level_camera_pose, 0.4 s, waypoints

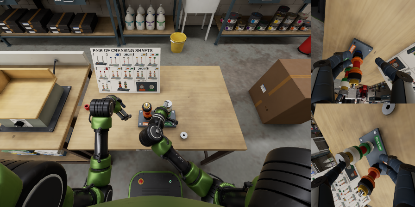R 44 668 346, 19 84 52, -30 55 -78, 78, tips 0 -50 145, 12 46 146, -12 46 146. L -169 685 371, 33 93 15, -43 0 90, 57, tips 0 38 146, 12 -36 147, -12 -36 147. Base. Head 0 58. Camera 857, 0 85 52, 100 0 0
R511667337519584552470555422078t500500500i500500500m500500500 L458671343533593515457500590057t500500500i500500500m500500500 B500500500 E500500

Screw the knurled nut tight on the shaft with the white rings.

R510664342516587546472549418068t500503500i500492500m500492500 L457672343533593515457501590057
